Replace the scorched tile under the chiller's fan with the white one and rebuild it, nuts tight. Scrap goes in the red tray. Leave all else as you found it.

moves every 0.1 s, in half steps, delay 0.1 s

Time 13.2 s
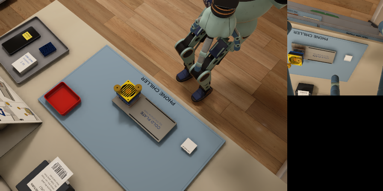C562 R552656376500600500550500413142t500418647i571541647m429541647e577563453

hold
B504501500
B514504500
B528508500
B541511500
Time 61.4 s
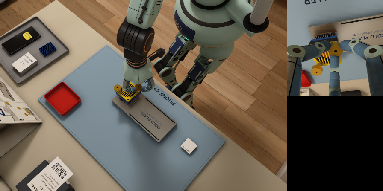C562 R499690362500600500532500405018t500483646i516509646m486508645e531568417

R502500498500386500500
R502500498500386500500
R502500498500386500500i485491492m515496493
R502500500500384500500
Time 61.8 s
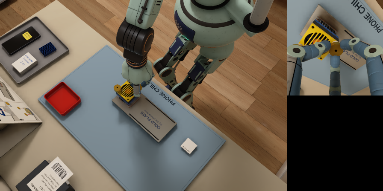C562 R499690361500600500593500463018t500483646i517508646m486508645e531568416

R502500500500384500500
R502500500500386500500
R502500500500386500500i484492491m514494493
R502500502500394500500
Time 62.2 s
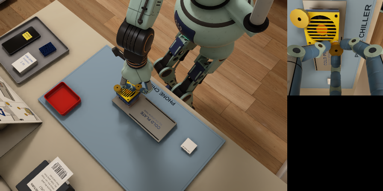C562 R499690361500600500588500548018t500483646i517508646m487509645e531568416

R500498502500434500500
R500494502500478500500
R500492500
R500494500t500509496i486494493m512496495
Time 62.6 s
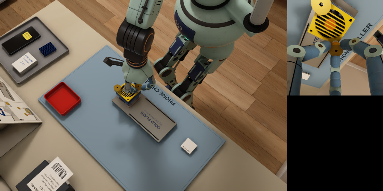C562 R499689361500600500569500572018t500484646i517509646m486509645e531568417

Rt500507497i488495494m510497496
hold
hold
R499488504500504500500
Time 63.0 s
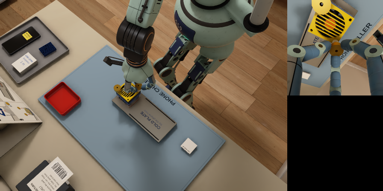C562 R499689361500600500570500572019t500484646i516510646m486509646e531568417

R496478509500510500500
R483480529500534500500
R470488551500560500500
R459494571500582500500i487493494m511495495
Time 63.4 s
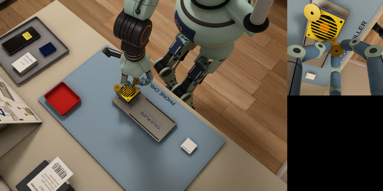C562 R496685368500600500586500552019t500484646i516510646m486509646e532565422

R452500583502594500500t500509496i485493492m513494493
R449508589502600500500t500510495i484492491m515494492
R451518587500604500500i483491491m516493492
R453534581500604500500t500510495
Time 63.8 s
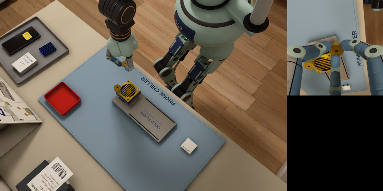C562 R485687386500600499598499479018t500484645i516510646m486509646e529563430

R455550578502604500500
R458558575502602500500
R459560571502602500500
R469562556502592500500
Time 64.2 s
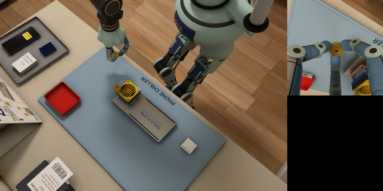C562 R475699403501600499554499416018t500484645i516510646m486509646e519567432

R479562538502578500500
R489552520502562500500
R497540505500544502500
R502528500500530502500
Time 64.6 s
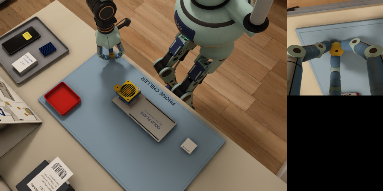C562 R472710408500600500508500400018t500484645i516510646m486509646e511573430

R502520500500520500500t500508497i486493493m513496494
R500510498500510500500t500506498i488494494m511497495
hold
Ri487494493
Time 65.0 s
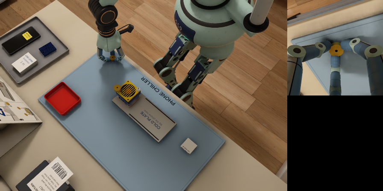C562 R473713408500600500499500400019t500484646i516509646m486509646e510575429

Ri487494494
hold
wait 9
Rt501506497i488495494m509497495
Rt500503499i494498498m504499498
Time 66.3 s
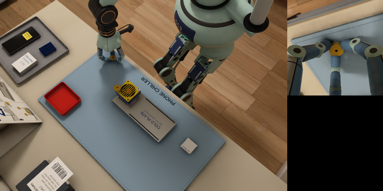C562 R473713408500600500499500400019t500484646i517509646m486509646e510575429

Rt500499500i501500500m499500500
Rt500497500i502501500m498501500
Rt500495500i504502500m497502500
Rt500492500i506503500m495503500
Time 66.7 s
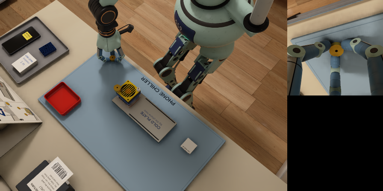C562 R473713408500600500499500400023t500482646i518510646m484510646e510575429

Ri506503500
Ri504502500
Rt500497501
Ri500500501
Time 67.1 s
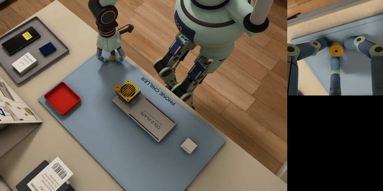C562 R473713408500600500499500400035t500475646i523513646m479512646e510575429

Rt500502499i496498499m503498499
Rt500508497i490494496m510494496
R500500502t500500501i499499500m499500501
R500490500t500498501
R500478500m493504503
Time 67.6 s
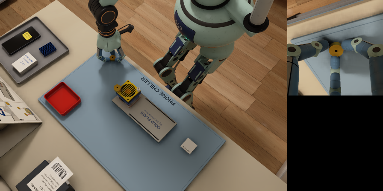C562 R473713408500600500499500400027t500478646i519511645m483510645e511574429

R500464498m497502501
R499454494500504500500
R502450484500534500500
R504454474500574500500
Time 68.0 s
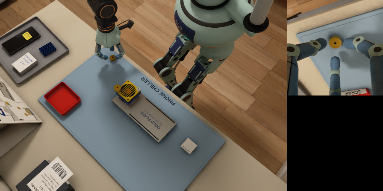C562 R473704407500600500494500400034t500475646i522512646m478513647e516569432

R508460465500598500500
R509464459500602498500
R508466457500604498500
R506466454500606500500
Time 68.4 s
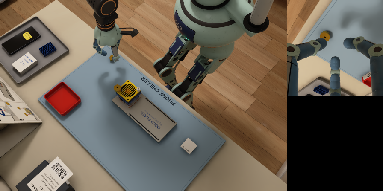C562 R474695399500600500430500429034t500475646i522512646m478513647e521566431

R508466455500604500500
R508466457500604500500
R508466455498606500500
R509468453498604500500
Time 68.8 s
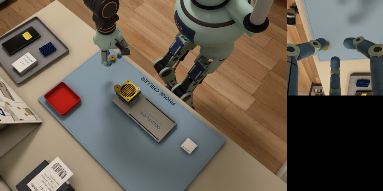C562 R476687389500600501400500500034t500475646i522512646m478513647e525565429

R509476451500604500500
R510482447500604500500
R510490447500604500500
R510496447500604500500
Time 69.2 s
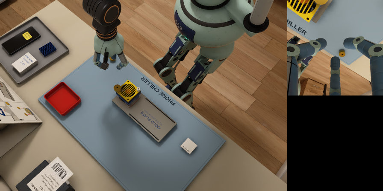C562 R478682378500600501430500572034t500475646i522512646m478513647e526566425

R511500445498602500500
R511500443498604500500
R510502449500596500500
R508500455500584500500
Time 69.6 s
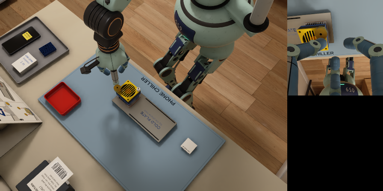C562 R481682366500600500501500600034t500475646i522512646m478513647e525569419

R506500473500554500500
R502500490
hold
hold
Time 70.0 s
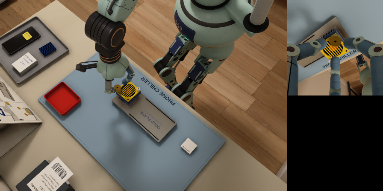C562 R482682361501600500533499594034t500475646i522512646m478513647e525571417

R500500500
R500500500500502502500
R500508500500510502500
R500520500500522500500
R500528500500520500500
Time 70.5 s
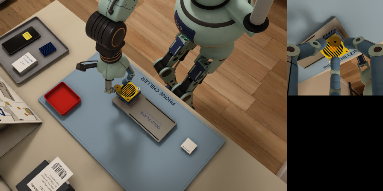C562 R482684361500600500538500592034t500475646i522512646m478513647e525571417

R500528500
R500524500
R500520500
R500512500
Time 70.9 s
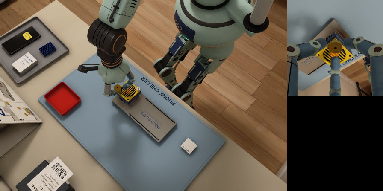C562 R482689361500600500544500590034t500475646i522512646m478513647e523573415

hold
hold
R500500500t500502500i498499500m503498499
Rt500504500i496498500m505497499
Rt500504500i496498500m505497500
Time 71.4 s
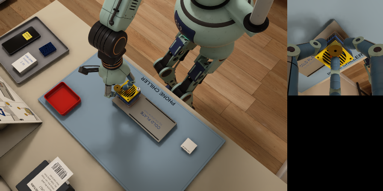C562 R482690361500600500544500590030t500477646i520511646m480512646e523574415

Rt500504500i496498500m504497500
Rt500504500i496498500m504498500
R500500500500490500500t500504500i496498500m504497500
R500500500500452500500t500504500i500501500m501500500
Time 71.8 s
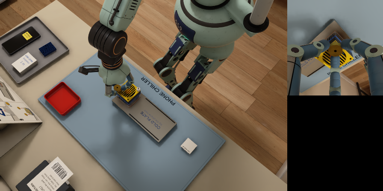C562 R482690361500600500541500591022t500482647i517510647m484509647e523574415

R500500500500412500500t500502499i496498498m504498498
R500500500500392500500t500507497i490493495m511495495
R500500500500388500500t500511494i484489491m517491491
R500500500500388500500t500512494i484489491m518491490
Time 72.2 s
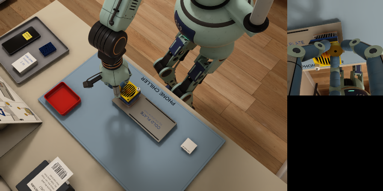C562 R481690361500600500468500595019t500483646i515509646m485508647e523574415

R500500500500388500500
R500500500500390498500
R500500500500390498500
R500500500500388500500
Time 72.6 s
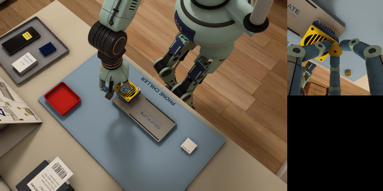C562 R482691361500600500408500539018t500483646i515509646m485508647e523574415

R500500500500390500500
R500500500500390500500
R500500500500390500500
R500500500500388500500
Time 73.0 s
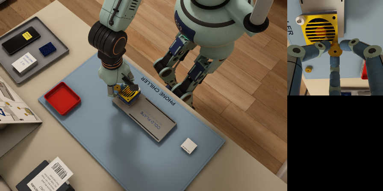C562 R482691361500600500410500457018t500483646i515509646m485508647e523574415

R500500500500388500500
R500498500500388500500
R500498500500390500500
R500498500500390500500
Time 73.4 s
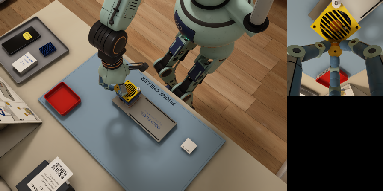C562 R482690361500600500473500404018t500483646i515508646m485508647e523573415

R500498498500390500500
R500500498500388500500
R500500498500390500500
R500498500502390500500
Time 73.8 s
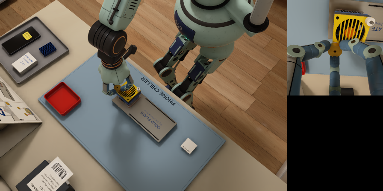C562 R482690361500600500553500415018t500483646i515508646m485508646e523574415

R500498500500388500500i485492492m518493490
R500500498500388500500
R500500498500390500500
R500498498500388500500
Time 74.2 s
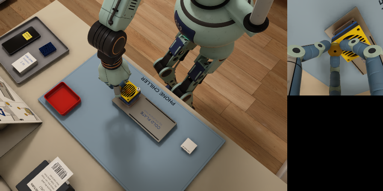C562 R481690361500600500599500485018t500483646i516508646m485508646e523574415

R500498500500390500500
R500500500500388500500
R502500500500396500500
R502498500498436500500
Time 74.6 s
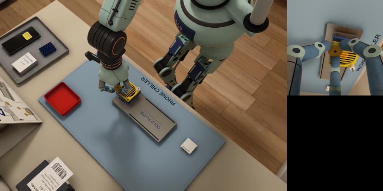C562 R481690361500600501578500562018t500483646i516508646m485508646e523574415

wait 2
R500500500500500500500
hold
Rt500509496i488494494m513494493
Rt500503499i496498498m504498498
R502498500500510500500t500499500i501500500m499500500
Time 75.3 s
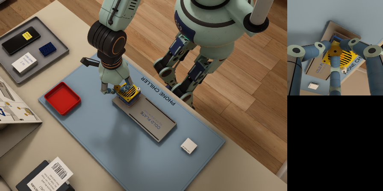C562 R481690361500600500572500569019t500483646i516508646m485509646e523574415

R502498500500550500500t500497500i503501500m498502500
R500498500500592500500t500495500i504502500m496502500
R500500500500608500500t500494500i504504500m494503500
R500500500500612500500t500496500i503503500
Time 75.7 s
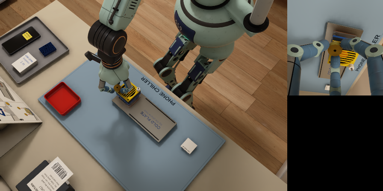C562 R482690361500600500596500528027t500478646i519510647m482510646e523573415

R500500500500614500500m498501500
R500500500500612500500
R500500500500612500500
R500500500500614498500
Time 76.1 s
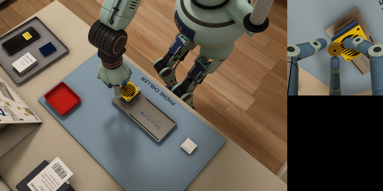C562 R482690361500600500584500446033t500476646i521512647m479512647e523573415

R500500500500616498500
R500500500500614500500
R500500500500612500500
R500500500500614500500
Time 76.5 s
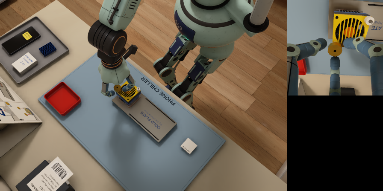C562 R482690361500600500513500401033t500476646i522512647m479512647e523573415

R500500500500616500500
R500500500500614500500
R500500500500612500500
R500500500500612500500
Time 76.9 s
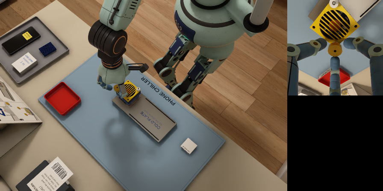C562 R482690361500600500440500420033t500476646i522512647m479512647e523573415

R500500500500616500500
R500500500500614500500
R500500500500612500500
R500500500498612500500
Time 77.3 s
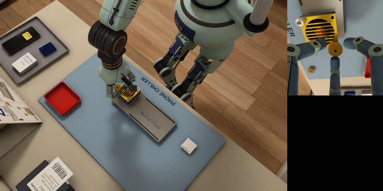C562 R482690361500600500400500504033t500476646i522512647m479512647e523573415

R500500500500614500500
R500500500500616500500
R500500498500614502500
R500500500500612500500
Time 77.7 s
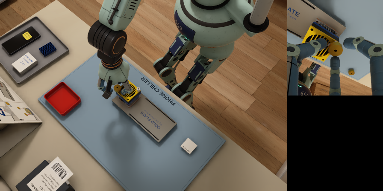C562 R482690361500600500439500579033t500476646i522512647m479512647e523573415

R500500500500612500500
R500500500500604500500
R500500500500566500500
R500500500500524500500
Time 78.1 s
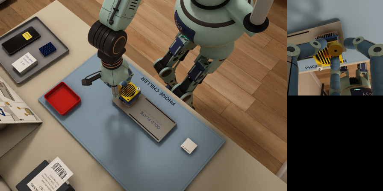C562 R482690361500600500512500599033t500476646i522512647m479512647e523573415

hold
hold
Rt500504500i496498500m504498500
R500500500500498500500
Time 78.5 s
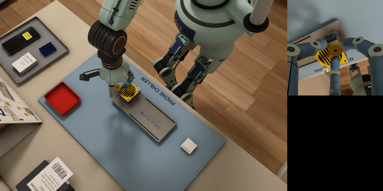C562 R482690361500600500517500598031t500476646i521512647m480512647e523573415

Rt500504500i496498500m504498500
R500500500500490500500t500504500i496498500m504498500
R500500500500452500500t500504500i496498500m504498500
R500500500500410500500t500504500i499500500m504497500
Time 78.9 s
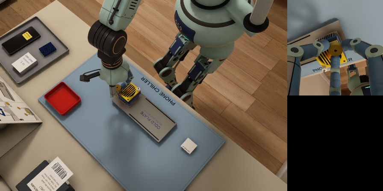C562 R482690361500600500501500600022t500481646i517510647m484509647e523573415

R500500500500390500500t500501500i498498499m502499499
R500500500500386500500t500505497i492495496m508496496
R498500500500384500500t500509495i486491492m515494492
R498500500500386500500t500512494i483489490m518493490
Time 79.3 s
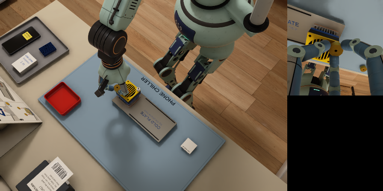C562 R482690361500600500425500566019t500483646i515510646m484507646e523574415

R500500500500388500500i485490491
R498498500500388500500m518495491
R498498498500386500500
R498498498500386500500
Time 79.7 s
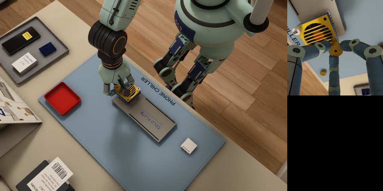C562 R482690361500600500401500486018t500484646i515510646m484506646e523574415

R500498498500388500500i485490492m518496491
R500498498500386500500
R500498498500386500500
R500498498500384500500
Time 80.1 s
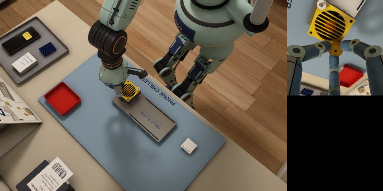C562 R481690362500600500447500415018t500484646i515509646m485507646e523573415

R500498498500386500500
R500498498500388500500
R502498498500388500500i485489491m519497491
R502498498500386500500
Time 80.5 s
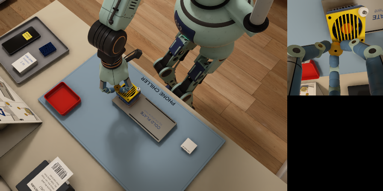C562 R481690361500600500531500405018t500484646i515509646m485507646e523573415

R502498498500388500500
R502498498500386500500
R504498501502386500500
R504498501502386500500
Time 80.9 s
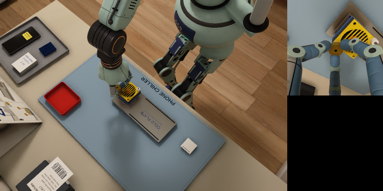C562 R481690361500600500592500461018t500484646i516508646m486508646e523573415

R502498500500386500500
R502498502500386500500i484491491
R502498502500386500500
R502498502500394500500
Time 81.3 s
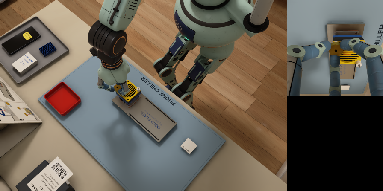C562 R481690361500600500589500545018t500484646i516508646m486508646e523573415

R502498502500434500500
hold
R500498502500496500500
Ri483492491
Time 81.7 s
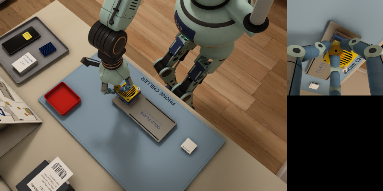C562 R482690361500600500572500569018t500484646i516508646m486508646e523573415

hold
Rt500508497i487494494m513496494
Rt500503499i496498498m505499498
R500498502500510500500t500499500i501500500m499501500
R500500502500552500500t500497500i503501500m498502500
R500500502500594500500t500495500i504502500m496502500
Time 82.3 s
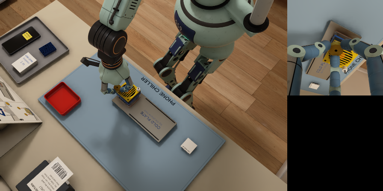C562 R481690361500600500577500564021t500482646i518509647m484509647e523573415

R502500502500614498500t500494500i504503500m494503500
R502500500500616498500i502502500
R500500500500616500500m497502500
R500500500500616500500
